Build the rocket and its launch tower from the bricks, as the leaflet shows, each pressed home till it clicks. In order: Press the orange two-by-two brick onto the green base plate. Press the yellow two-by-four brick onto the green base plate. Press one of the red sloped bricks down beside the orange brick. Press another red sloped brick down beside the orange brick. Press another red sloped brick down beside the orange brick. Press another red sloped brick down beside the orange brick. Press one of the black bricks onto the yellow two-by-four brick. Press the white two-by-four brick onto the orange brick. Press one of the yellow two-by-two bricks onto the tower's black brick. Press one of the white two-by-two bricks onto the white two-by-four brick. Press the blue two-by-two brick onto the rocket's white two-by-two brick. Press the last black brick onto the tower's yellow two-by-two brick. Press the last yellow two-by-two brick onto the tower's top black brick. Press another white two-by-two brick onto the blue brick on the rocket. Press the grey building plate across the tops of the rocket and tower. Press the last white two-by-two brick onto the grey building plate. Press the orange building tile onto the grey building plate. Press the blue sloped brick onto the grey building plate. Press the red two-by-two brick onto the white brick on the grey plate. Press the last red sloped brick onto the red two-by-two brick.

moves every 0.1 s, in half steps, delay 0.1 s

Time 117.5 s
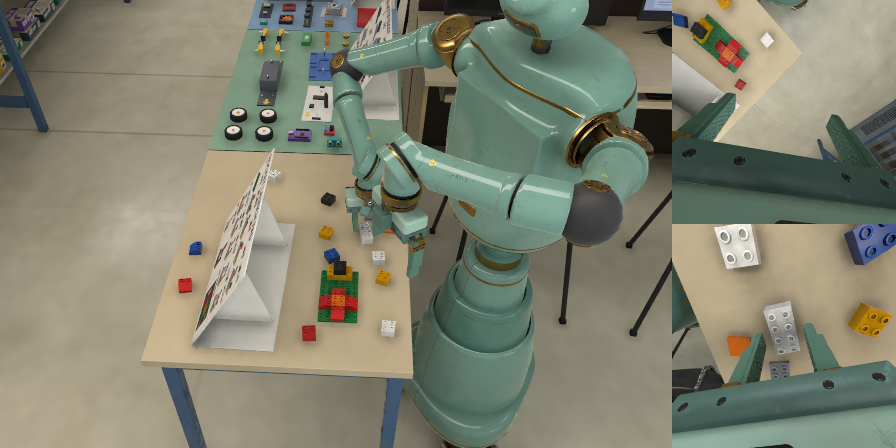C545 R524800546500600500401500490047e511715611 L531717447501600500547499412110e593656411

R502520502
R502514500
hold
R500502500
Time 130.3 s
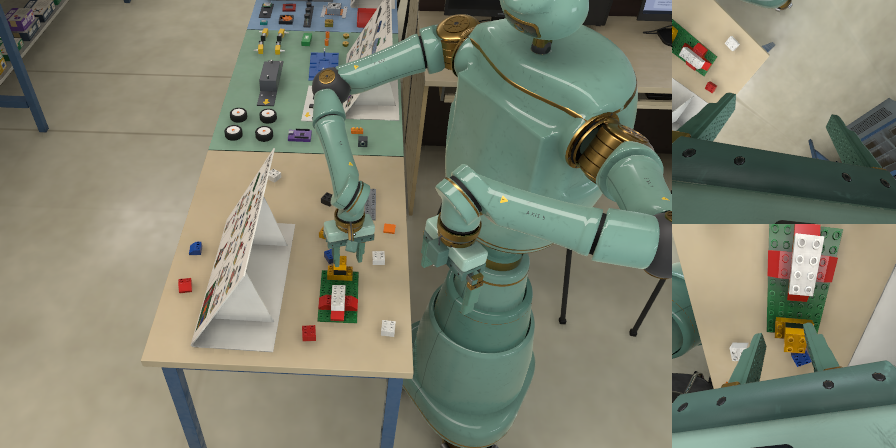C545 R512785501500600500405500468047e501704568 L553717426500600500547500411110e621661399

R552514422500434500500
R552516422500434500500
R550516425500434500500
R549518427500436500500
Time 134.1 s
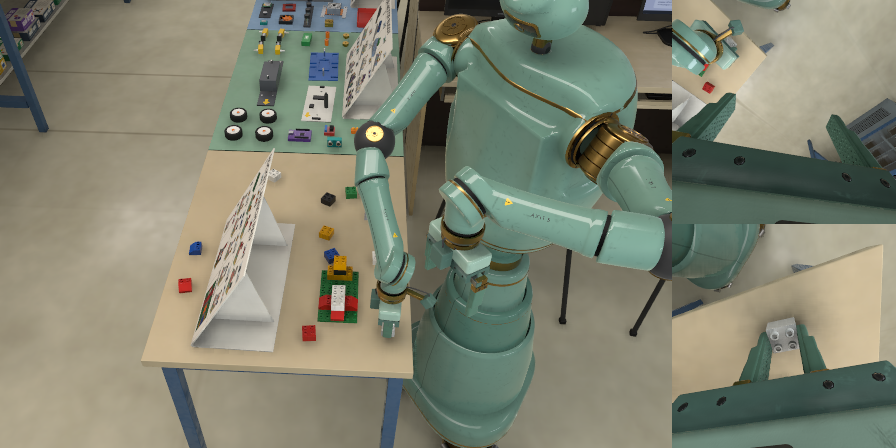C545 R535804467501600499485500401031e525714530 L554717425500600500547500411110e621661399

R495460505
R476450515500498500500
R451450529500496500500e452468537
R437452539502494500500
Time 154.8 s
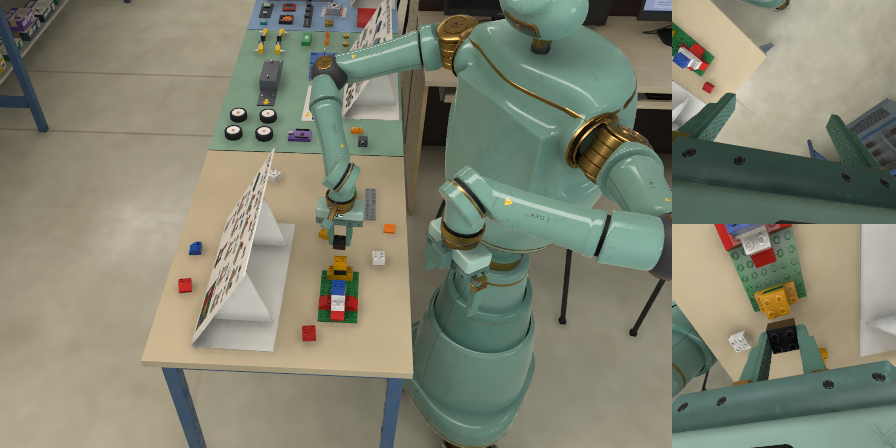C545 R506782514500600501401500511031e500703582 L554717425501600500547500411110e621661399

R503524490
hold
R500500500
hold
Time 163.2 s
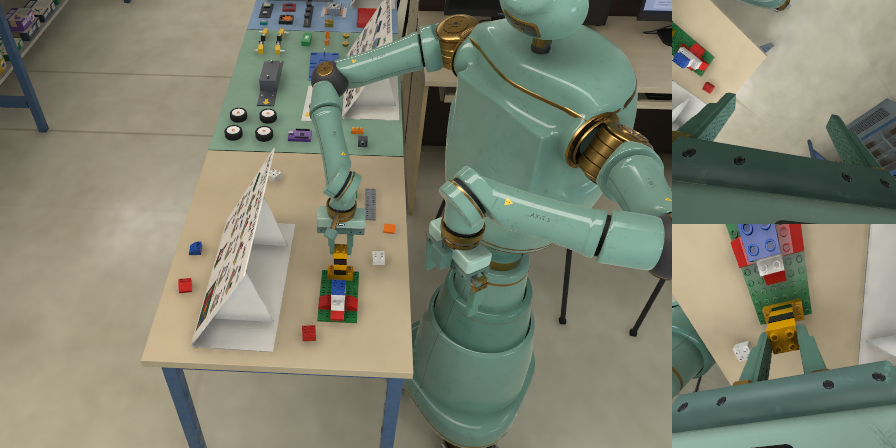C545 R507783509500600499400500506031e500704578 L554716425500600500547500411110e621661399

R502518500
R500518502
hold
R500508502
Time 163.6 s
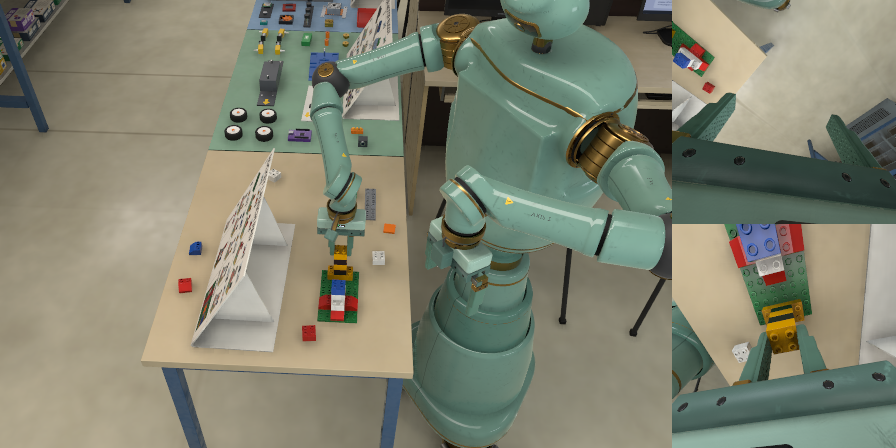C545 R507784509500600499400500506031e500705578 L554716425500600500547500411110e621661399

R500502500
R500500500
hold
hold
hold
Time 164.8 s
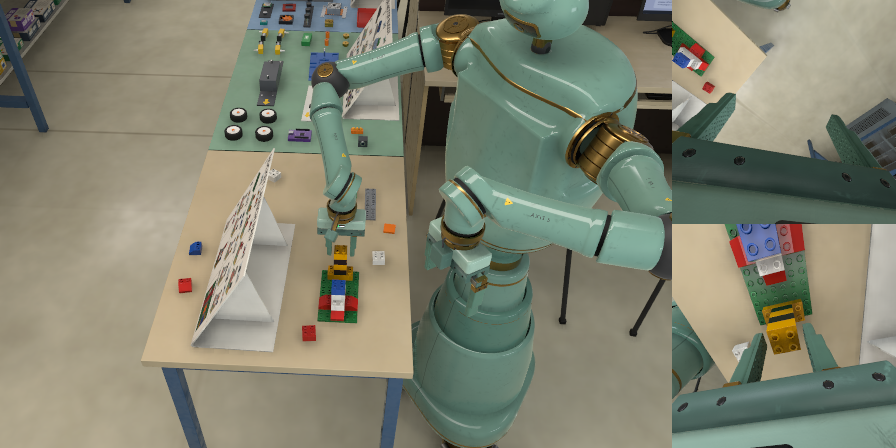C545 R507784509500600499400500506047e500705578 L554717425501600500547500411110e621661399

R500500502
hold
hold
R500482500
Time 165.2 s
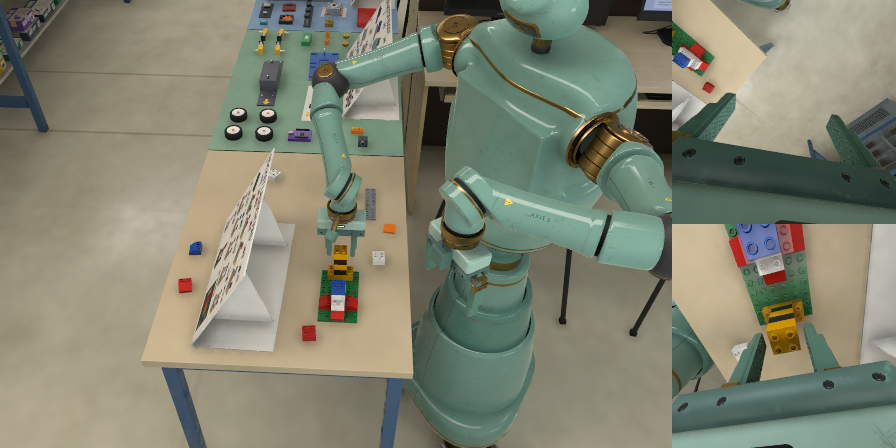C545 R507784510500600499400500506047e500705578 L554716425500600500547500411110e621661399

R500454500500502500500
R497444521500506500500
R490462562500512500500
R484486595500516500500
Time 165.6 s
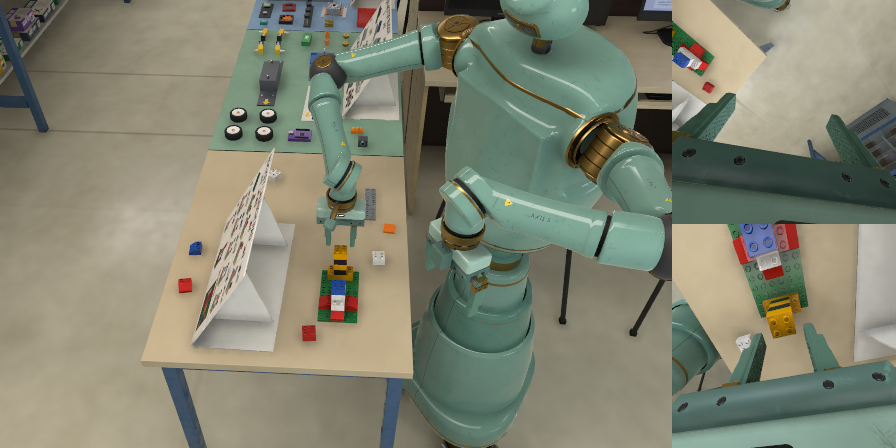C545 R506776513500600499400500509047e499701580 L554717425500600500547500411110e621661399

R480506608500516500500
R480516610500514498500
R482516609502514498500
R483516611502514500500
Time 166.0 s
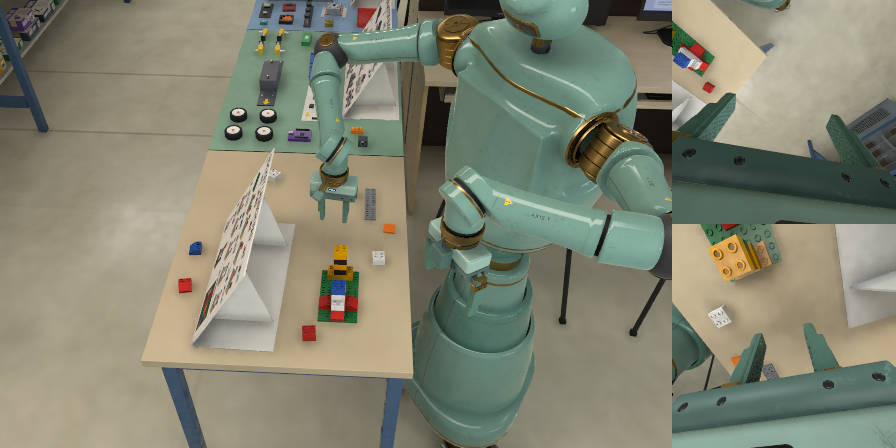C545 R502777535500600498402500520047e501698602 L554717425500600500547500411110e621661399

R483516611502514500500
R481518612502516500500
R480518610500516500500
R478516610500514500500
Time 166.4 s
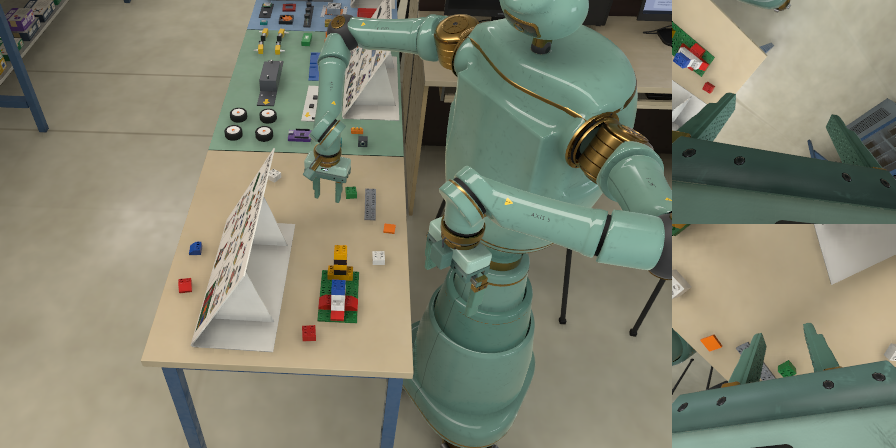C545 R498781559500600499405500531047e510696621 L554716425500600500547500411110e621661399

R478516608502514500500
R470518607502514500500
R457518603502514500500
R444516594500514500500 L500500500
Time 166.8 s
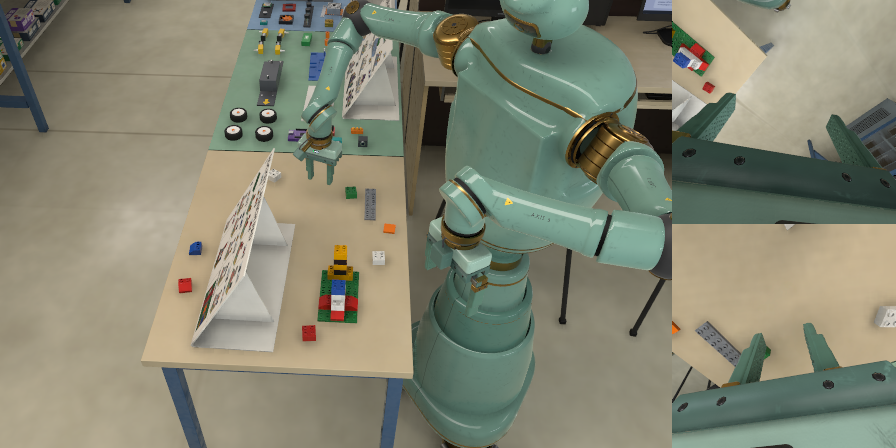C545 R491785581500600500409500541047e520692635 L554716425500600500547500411110e621661399

R431516584500516500500
R419516571502516500500
R409518561502514500500
R406518551500514502500
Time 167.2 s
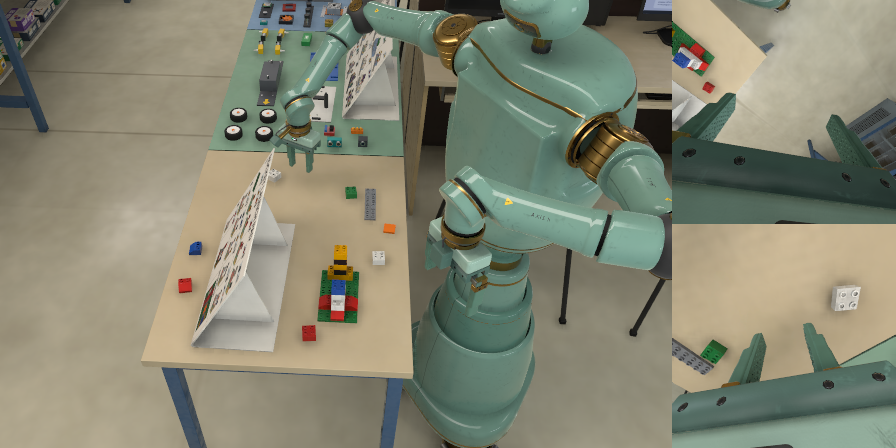C545 R476789599501600500414501551047e522692637 L554717425500600500547500411110e621661399

R409522541500514502500e464522454
R429528528502512502500e463524450
R456538516502510502500
R483536506
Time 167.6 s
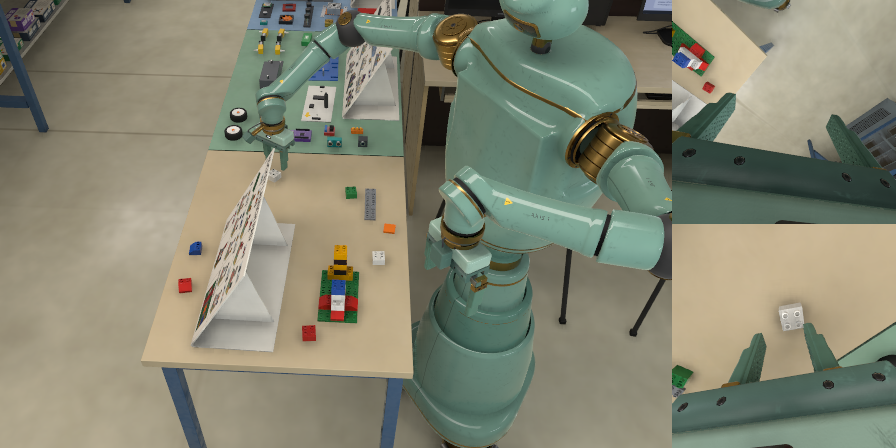C545 R459794606500600500419500559047e515697629 L554717425500600500547500411110e621661399

R496518501500502502500
hold
hold
R500500500
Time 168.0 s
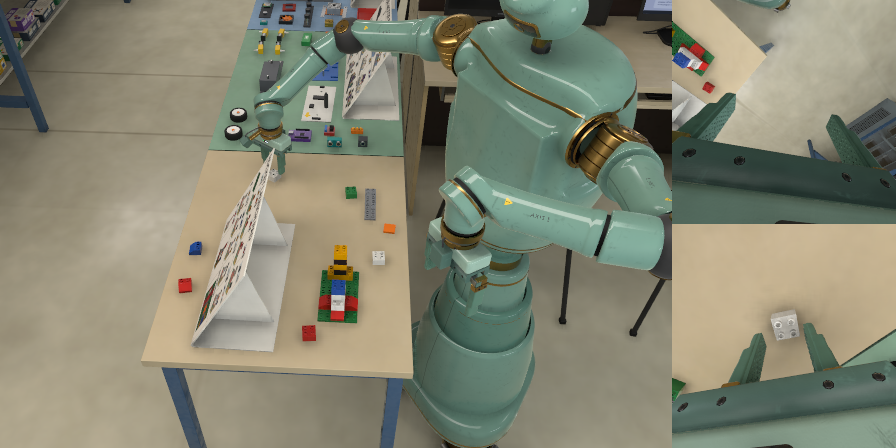C545 R458798607500600500420500561047e513700625 L554716425500600500547500411110e621661399

hold
hold
R498510500500502500500
R494520503500504500500
R496524501
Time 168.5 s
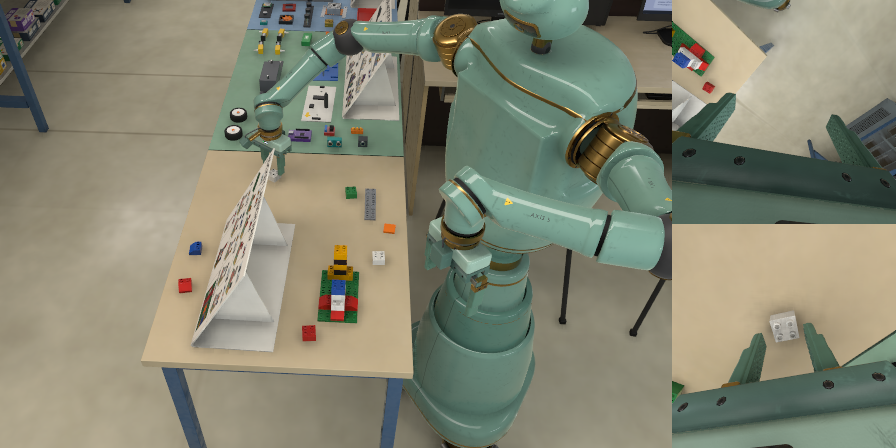C545 R457799607500600500421500561047e513701625 L554717425500600500547500411110e621661399

R500522500
R500518500
R500514500
hold
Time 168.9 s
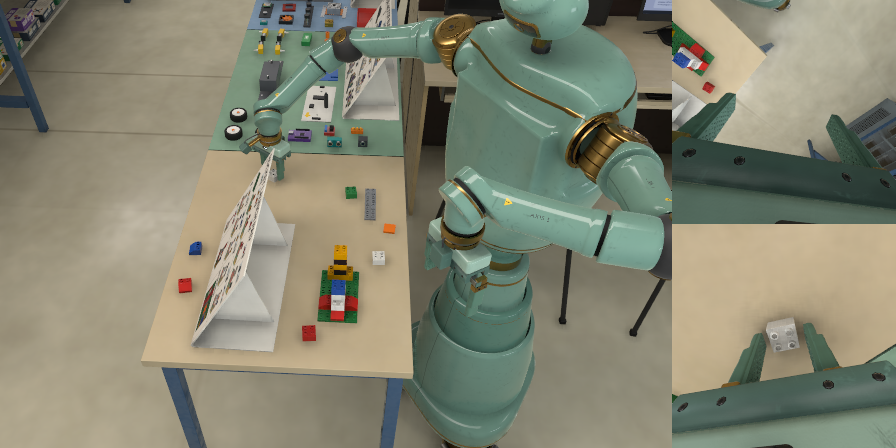C545 R457804607500600500422500562047e512704622 L554717425500600500547500411110e621661399

R500502500
hold
R502500500500500500473
hold
R500498500
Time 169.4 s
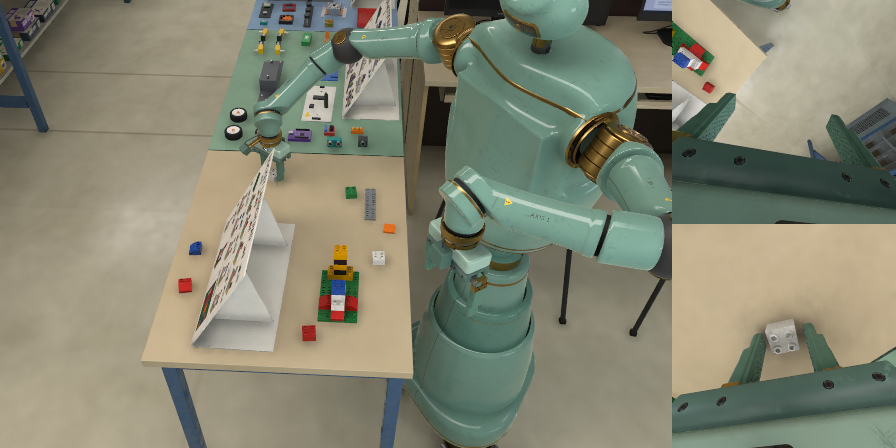C545 R457805607500600500422500562035e512705621 L554717425500600500547500411110e621661399

hold
hold
hold
R504486499500498500500
R508464497500496500500
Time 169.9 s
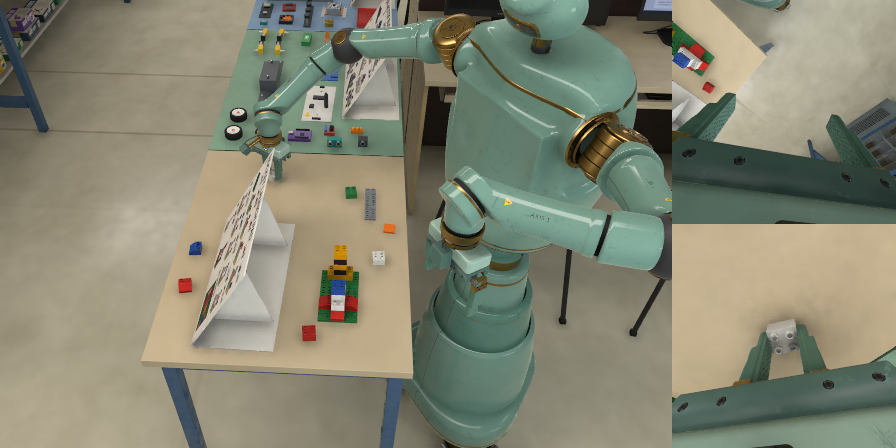C545 R456805607500600500422500562031e512705621 L554717425501600500547500411110e621661399

R527450490500494500500
R560452478500490500500
R586458464500488500500
R597468455498488498500
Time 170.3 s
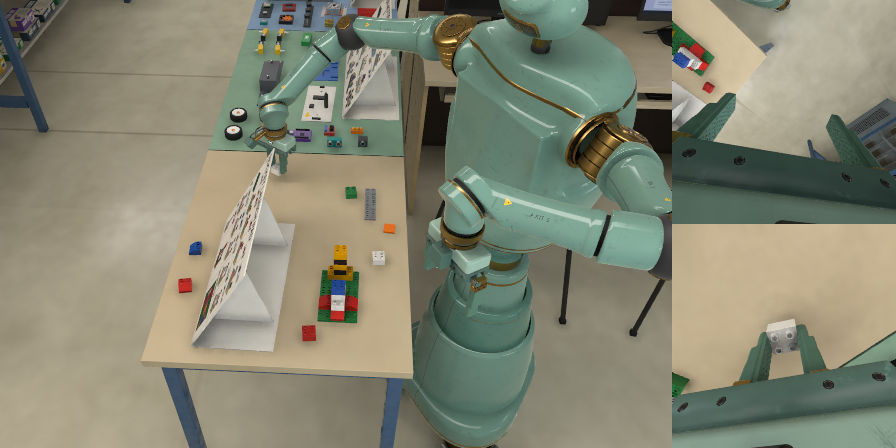C545 R463796605499600500419499558031e516697629 L554717425501600500547500411110e621661399

R596474445498488498500
R590476433500488498500
R576474421500488498500
R562474409500488498500
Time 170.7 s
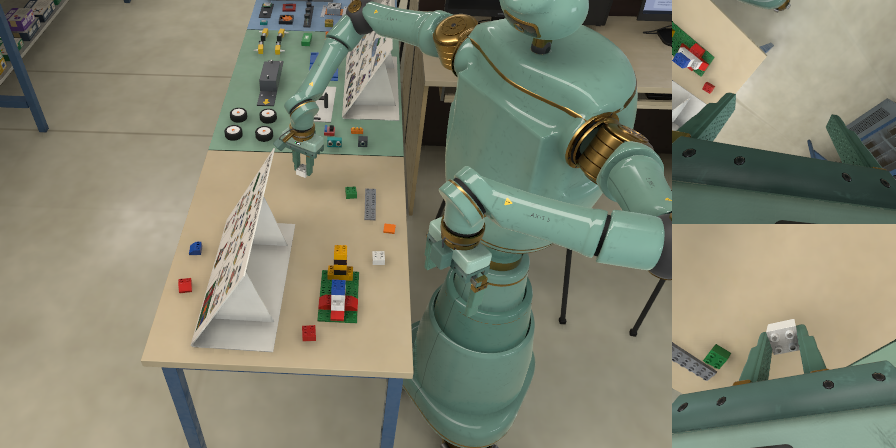C545 R482790593499600500414499550031e522692637 L554717425501600500547500411110e621661399

R549474399500488498500
R536476394500486498500
R524476392500486500500e452510440
R518474391500488500500
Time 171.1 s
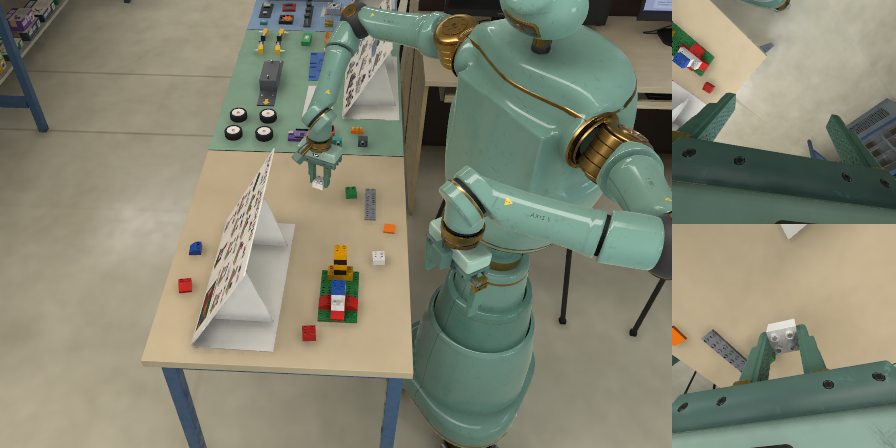C545 R493784573500600500409500542031e517694632 L554717425501600500547500411110e621661399

R515472387500488500500
R513474389500488500500
R513476389498488500500
R516476391498488500500
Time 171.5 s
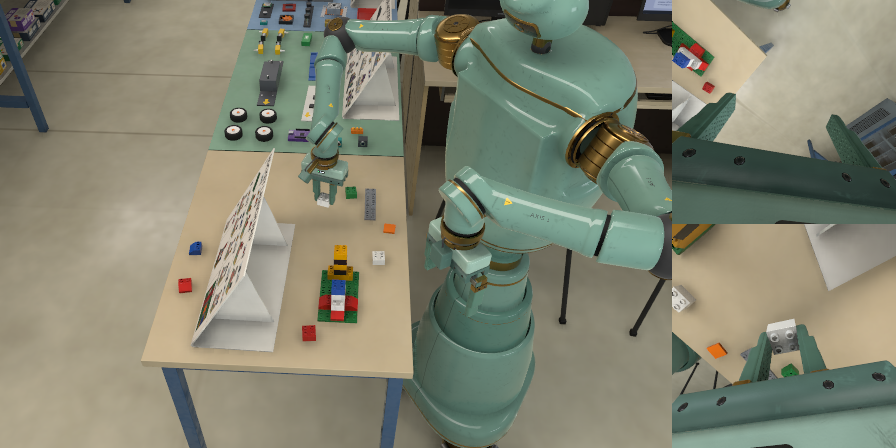C545 R497779549500600500406500533031e506696615 L554717425501600500547500411110e621661399

R514476391500488500500
R515478389500486500500
R515484387500486500500
R515490387498488500500
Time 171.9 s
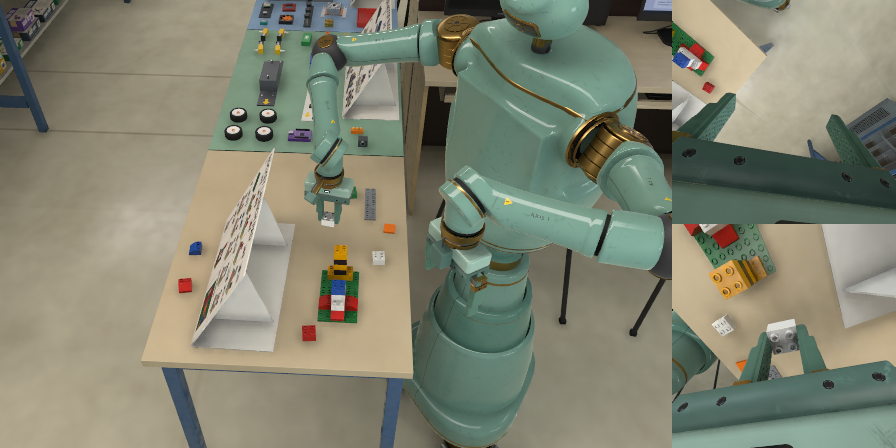C545 R500774526500600500403500525031e500697595 L554717425501600500547499411110e621661399

R515494387498488500500
R513496387498486502500
R514502391498486502500
R512512397498488502500
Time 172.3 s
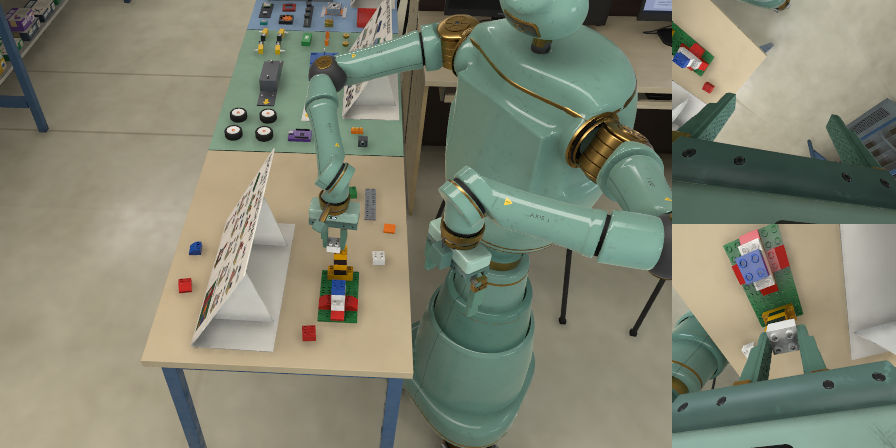C545 R503773502500600500401500515031e499699572 L554717425501600500547499411110e621661399

R510526424498490500500
R505542461498492500500
R500542488498494500500
hold
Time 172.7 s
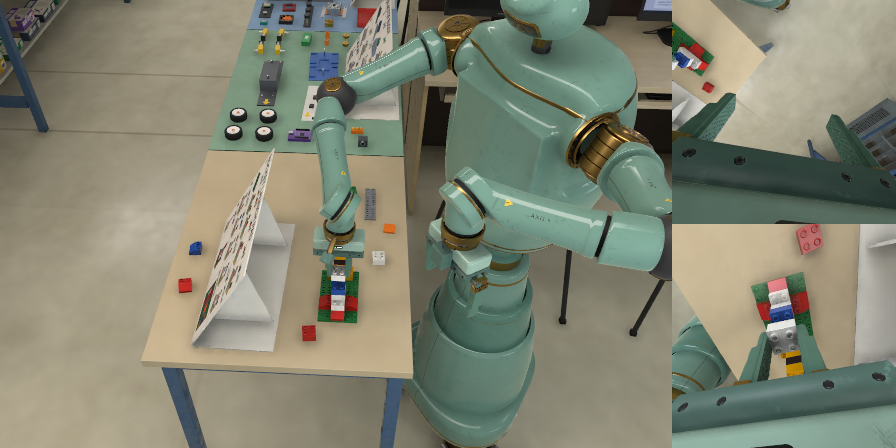C545 R506778485500600500400500508031e504702555 L554717425500600500547500411110e621661399

hold
R500500502
hold
R500504502
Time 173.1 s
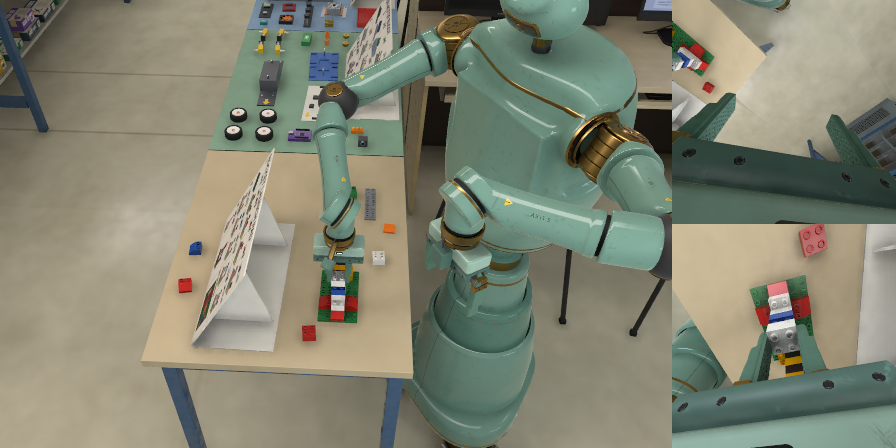C545 R505781485500600500400500506031e505704555 L554717425500600500547500411110e621661399

R502510502
R502514502498500500500
R502510502
R500506502
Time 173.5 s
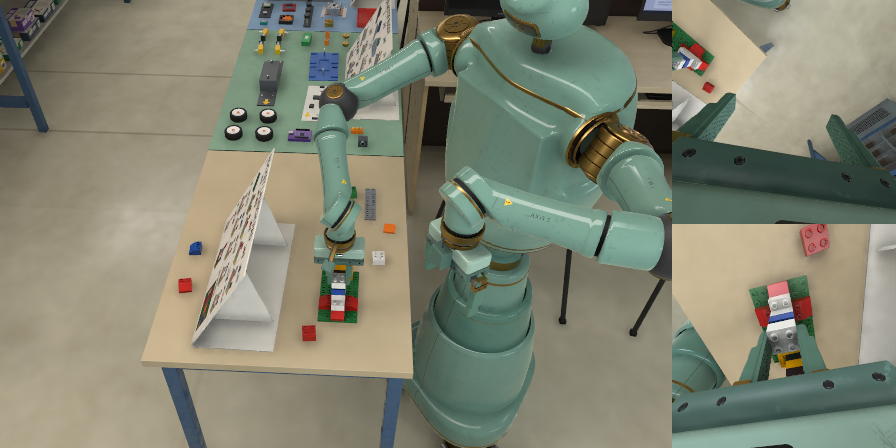C545 R506783485500600499400500506031e505705555 L554717425501600500547500411110e621661399

hold
R502510502
R502518502
R502522502
hold
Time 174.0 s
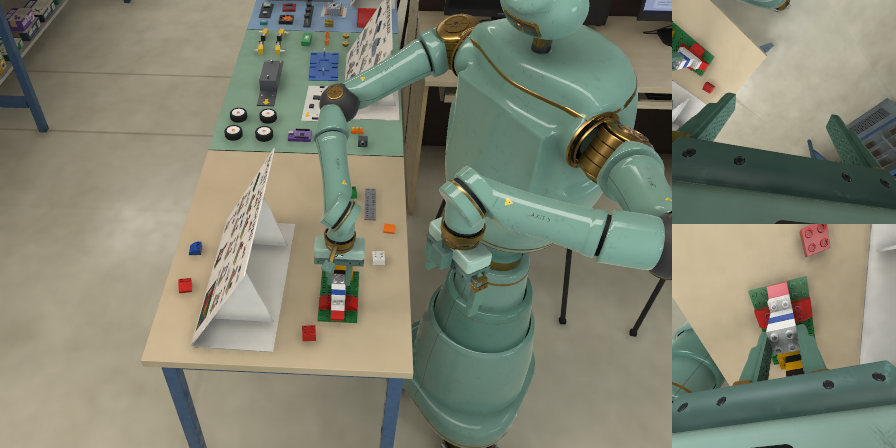C545 R506784485500600499400500506031e506706555 L554717425500600500547500411110e621661399

R500514502
R500508502
R500504502
hold
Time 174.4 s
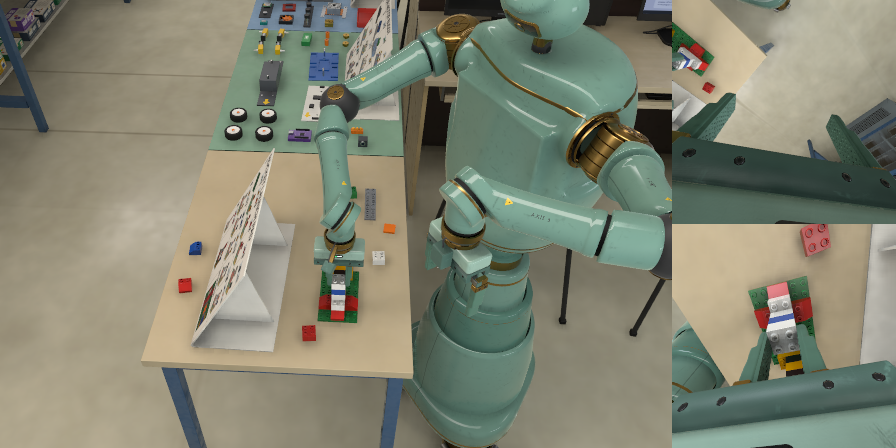C545 R506784485500600499400500506031e506706555 L554717425500600500547500411110e621661399

hold
R502498502
R502494502
hold
R500498502
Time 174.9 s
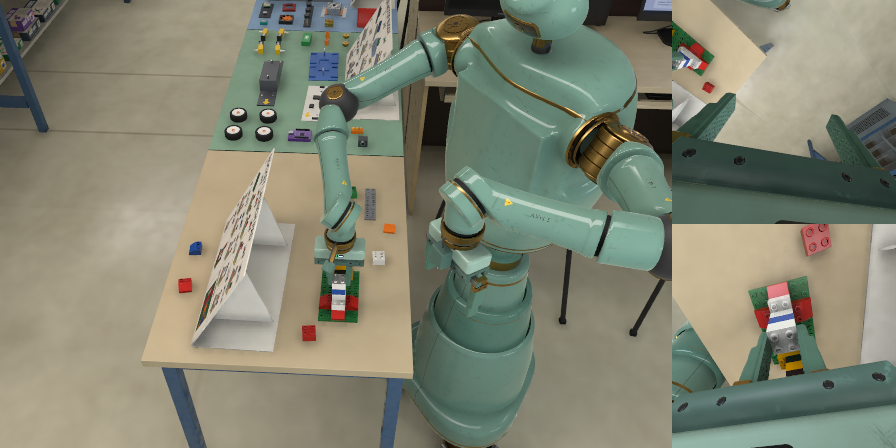C545 R506783485500600499400500507031e505706555 L554717425501600500547500411110e621661399

R500502500
hold
R502498500
R504498501
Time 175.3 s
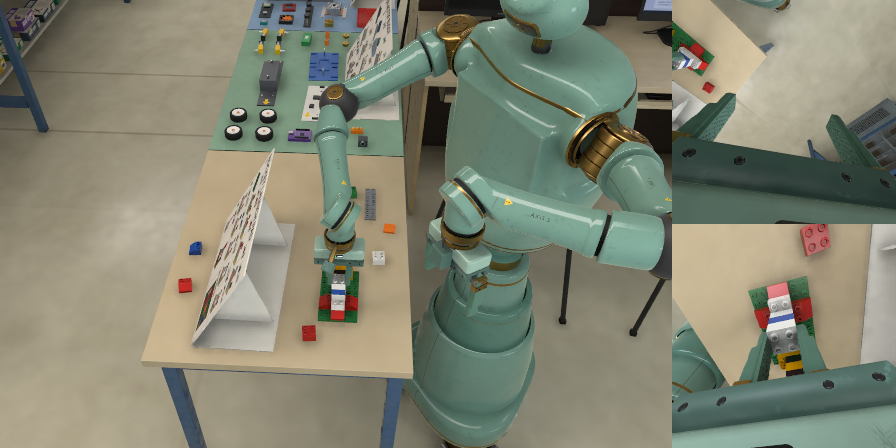C545 R506784485500600499400500506031e505706555 L554717425500600500547500411110e621661399

R503498504
R499498504
R496498501
R497500496
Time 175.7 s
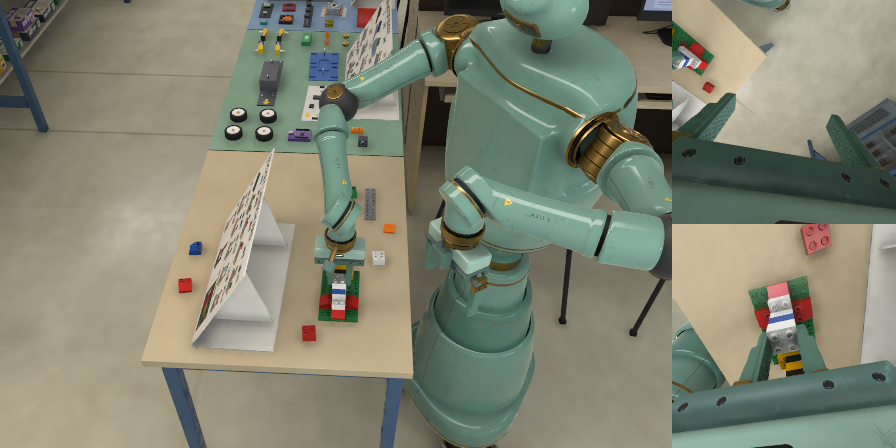C545 R506784486500600499400500507031e505706555 L554717425500600500547500411110e621661399

R502510498
R504518501
hold
hold
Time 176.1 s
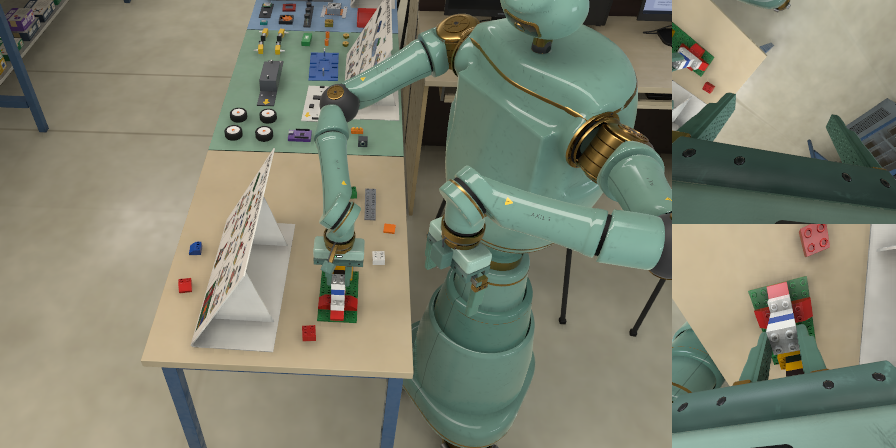C545 R505784485500600499400500507031e506706555 L554716425500600500547500411110e621661399

R504512503
R503506504
hold
hold
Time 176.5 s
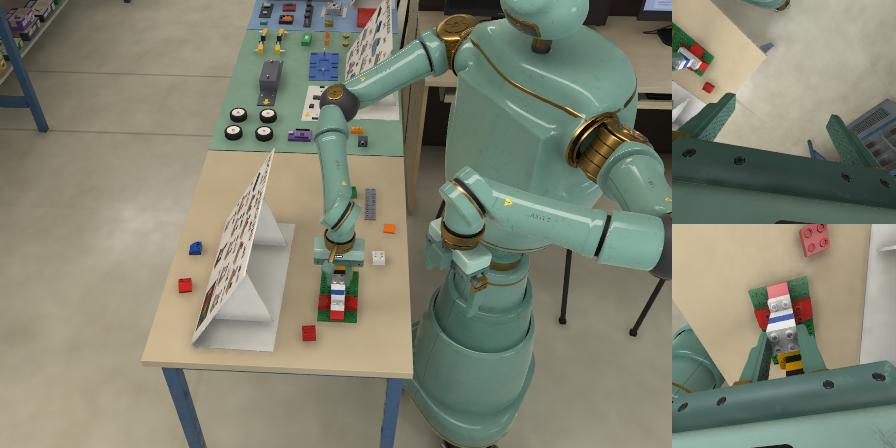C545 R505784485500600499400500507031e505706555 L554717425501600500547500411110e621661399

hold
R500498502
R500494502500500498500
hold
R500500500
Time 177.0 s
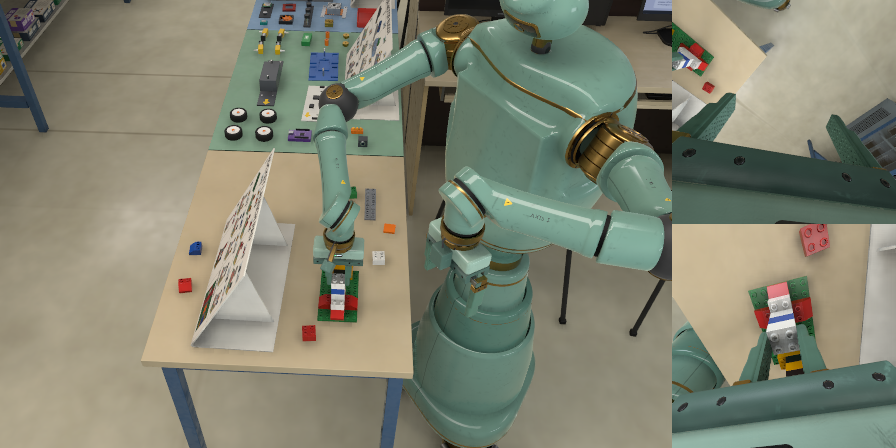C545 R505783486501600499400501506031e505706555 L554717425501600500547500411110e621661399

hold
R502500500
R502498502
R503498504
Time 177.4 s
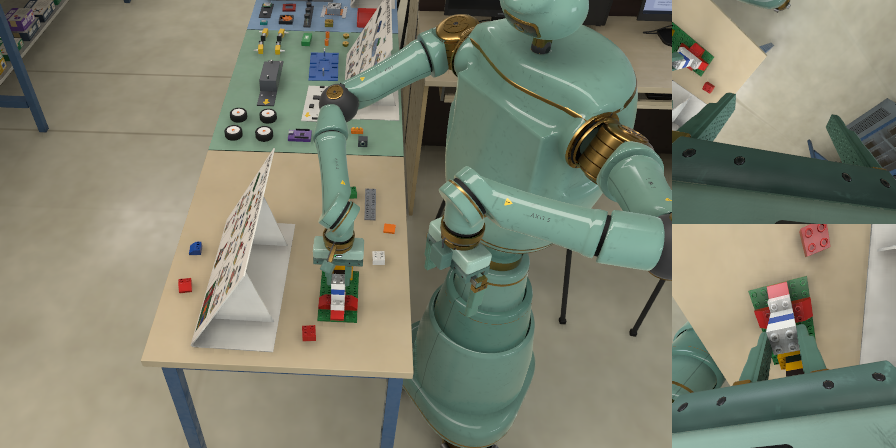C545 R505784485501600499400501506031e505706555 L554717425500600500547500411110e621661399

R498498502
R496498501
R500498498
R504500497
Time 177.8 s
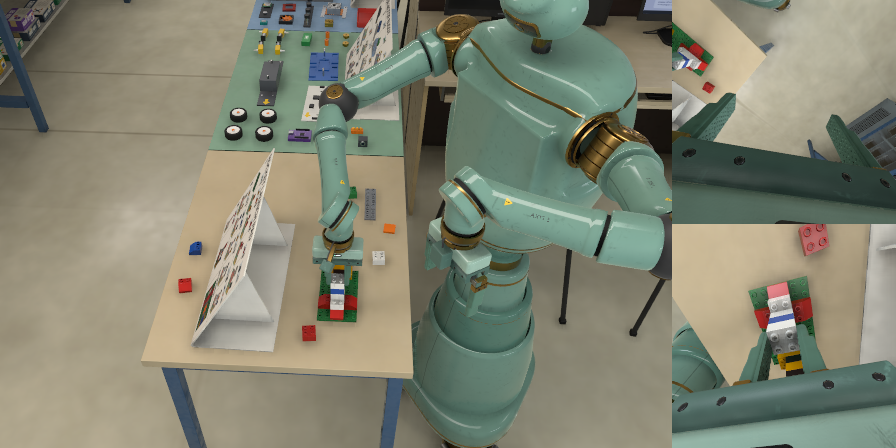C545 R505784486501600499400501507031e505706555 L554717425501600500547500411110e621661399

R504510499
R502518502
R501518504
hold
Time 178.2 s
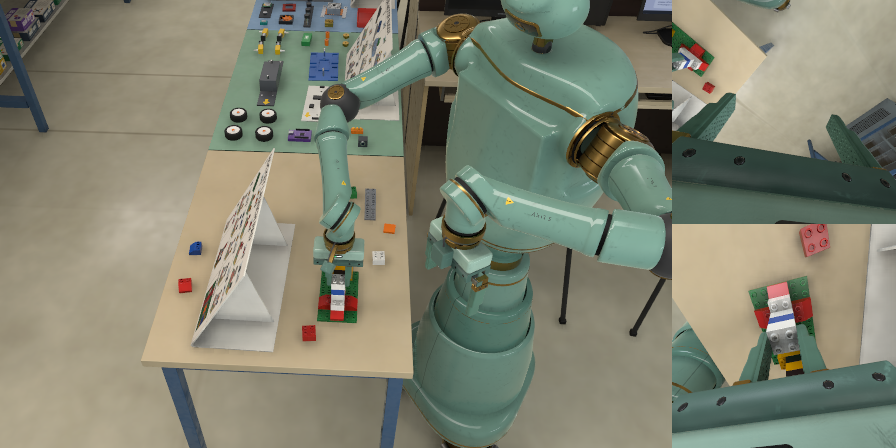C545 R505784485500600499400500507031e506706554 L555716425500600500547500411110e621661399

R501512504
R501506504
hold
R500504502
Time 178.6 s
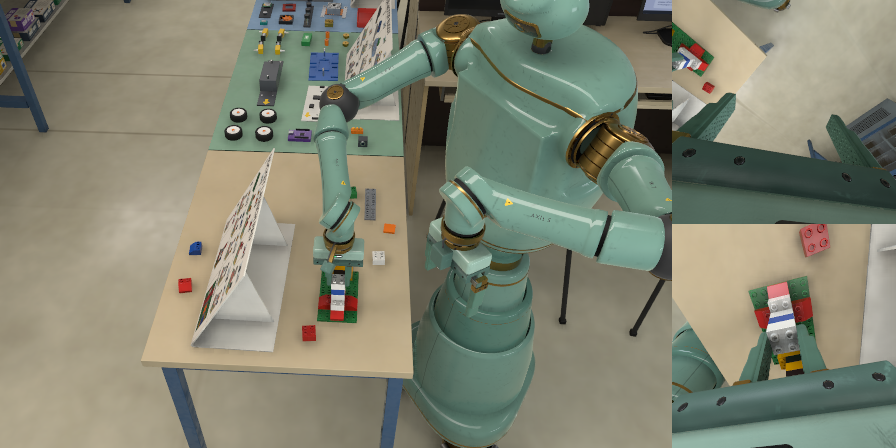C545 R505784485500600499400500507031e505706555 L554717425501600500547500411110e621661399

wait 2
R500498502
R502494502500500502500
hold
R502498502
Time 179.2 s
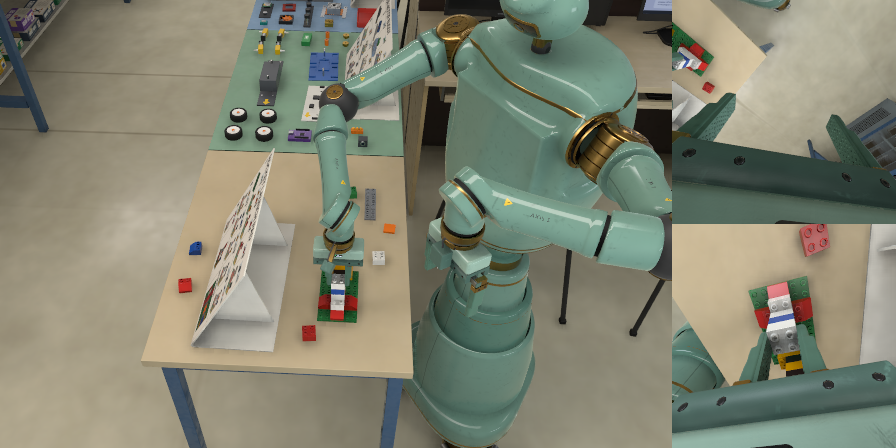C545 R505783485500600499400500506031e505705555 L554717425501600500547500411110e621661399

R502500500
R502500500
R500500502
R499500504
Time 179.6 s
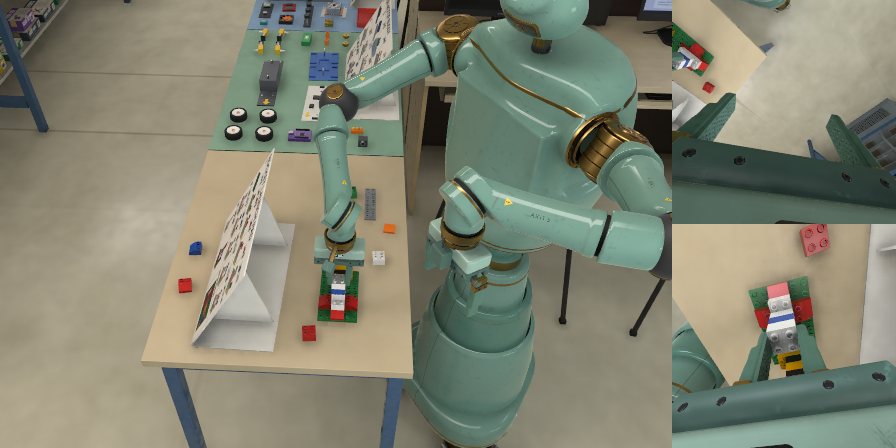C545 R506783485500600499400500507031e505705555 L554717425500600500547500411110e621661399

R498498502
R500498498
R502498498
R506500499
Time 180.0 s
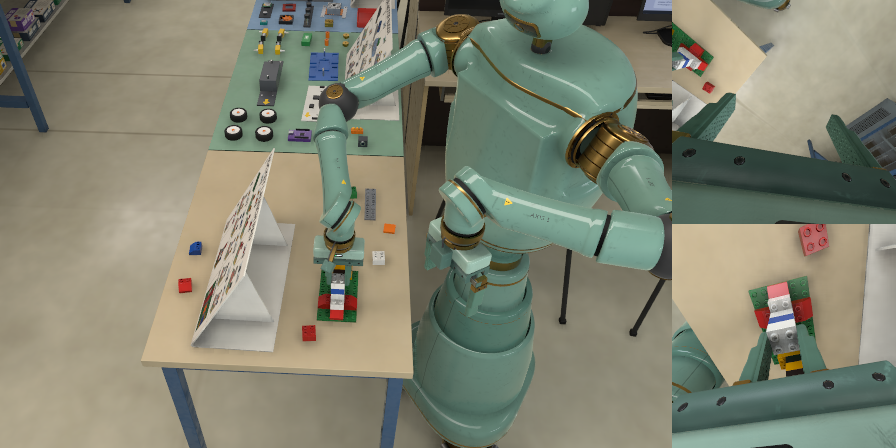C545 R505784486500600499400500506031e505705555 L554717425501600500547500411110e621661399

R504510501
R500518502
R498518502
hold
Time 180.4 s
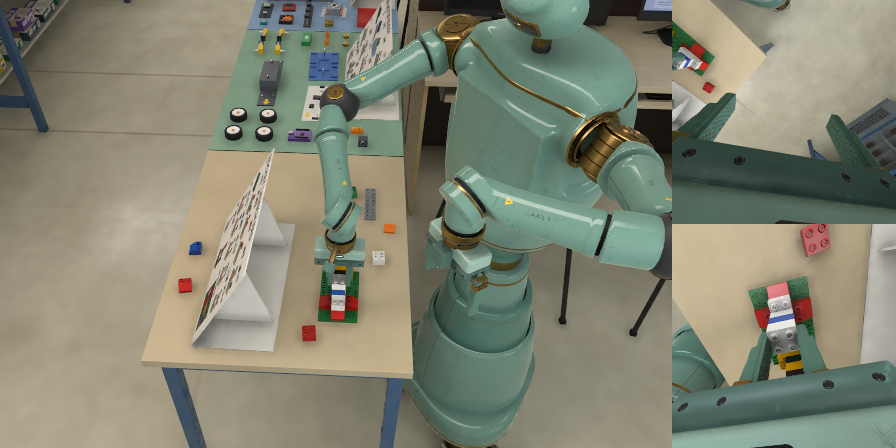C545 R506784485500600499400500506031e506706554 L554716425500600500547500411110e621661399

R498512502
R498506502
R498504502
R498504502500500500500
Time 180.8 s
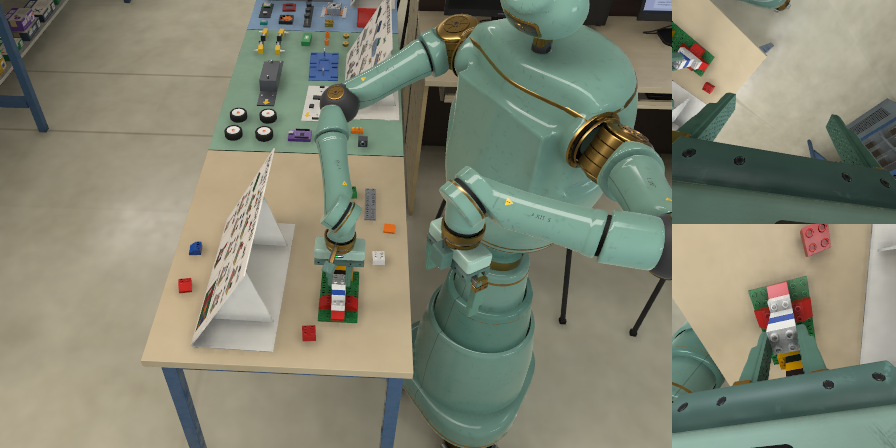C545 R506784485500600499400500506031e506706554 L554717425500600500547500411110e621661399

hold
hold
R498492502
R498484502
R500484502
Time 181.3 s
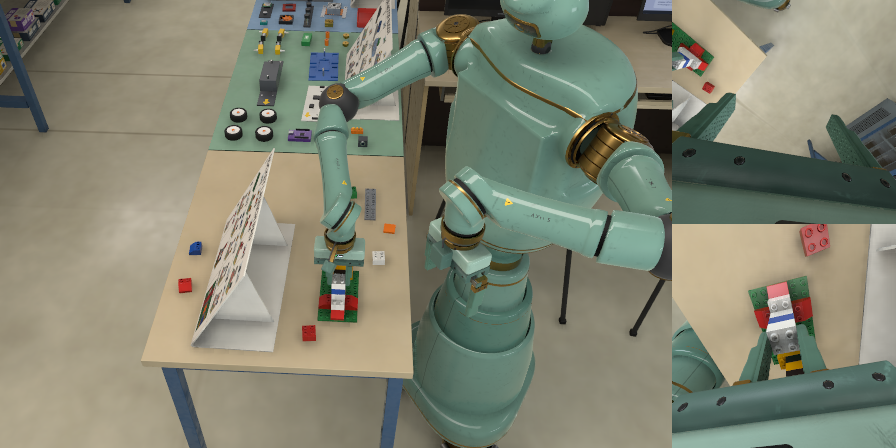C545 R505783485500600499400500506031e505705555 L554717425501600500547500411110e621661399

hold
hold
R500498500
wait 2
R500496500
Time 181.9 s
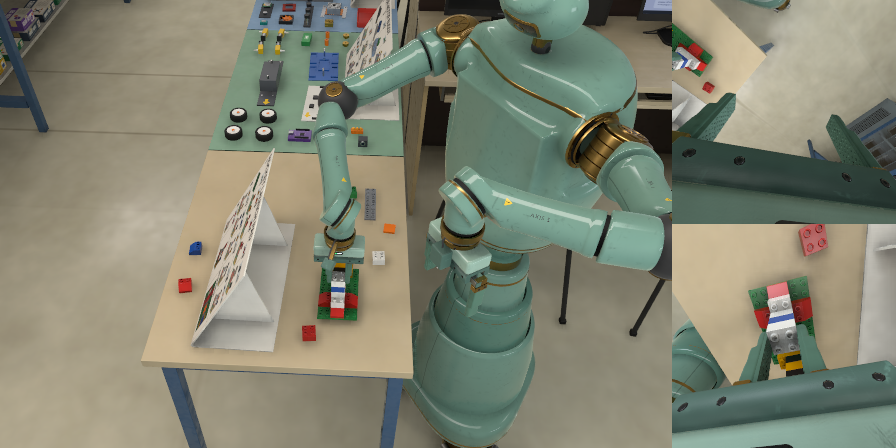C545 R505782486500600499400500506031e505704555 L554717425501600500547500411110e621661399

hold
hold
hold
R500494502500500498500
R500492502
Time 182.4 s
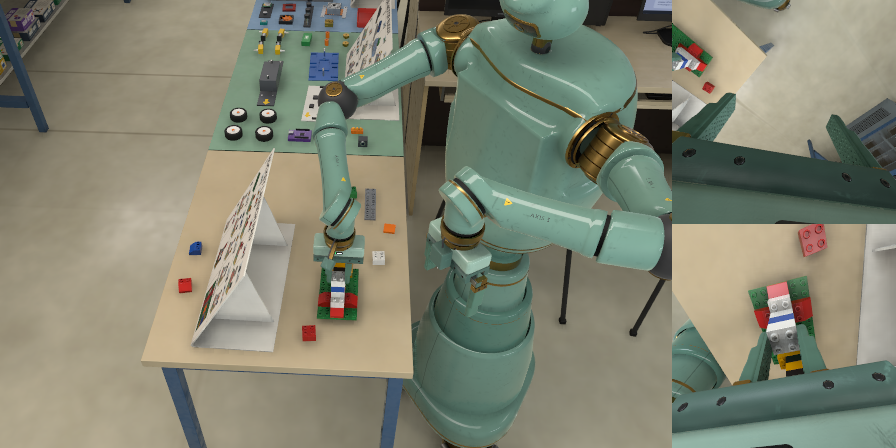C545 R505781486500600499400500506031e505704555 L554717425501600500547500411110e621661399

R500494502500500498500
R500500502
R502500500
R504500499
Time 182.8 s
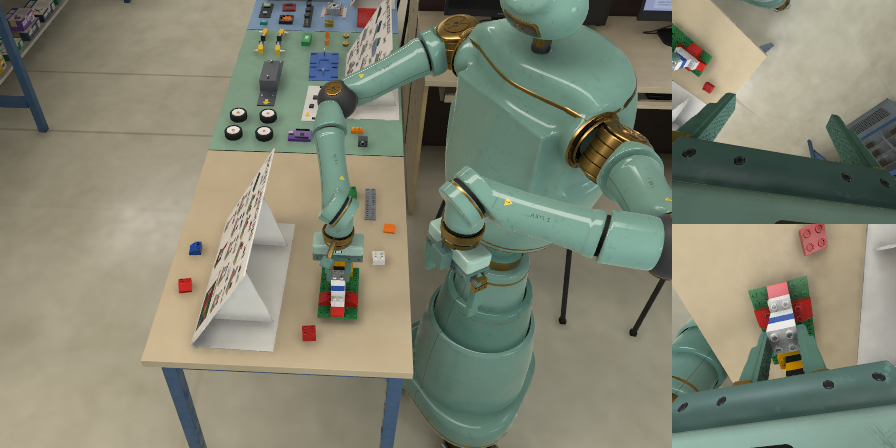C545 R505781486501600499400501506031e504704556 L554717425501600500547500411110e621661399

R502498502
R499498504
R496498501
R497498496
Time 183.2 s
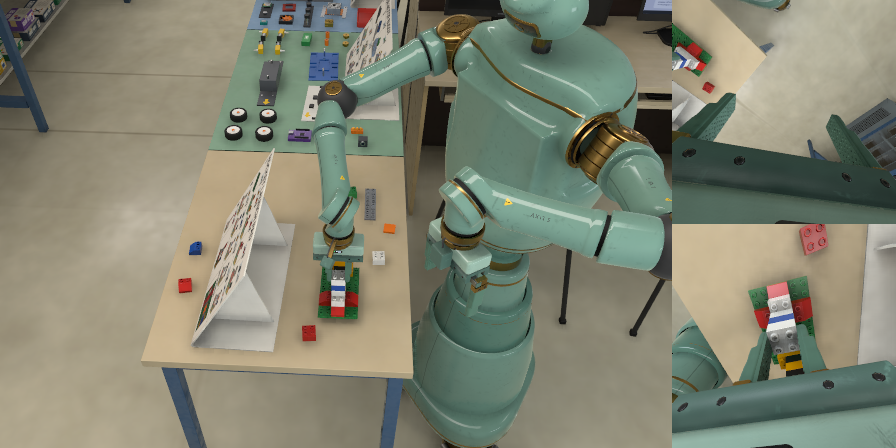C545 R505781486501600499400501506031e504704556 L554717425500600500547500411110e621661399

R504498497
R506500501
R503510504
R498518502
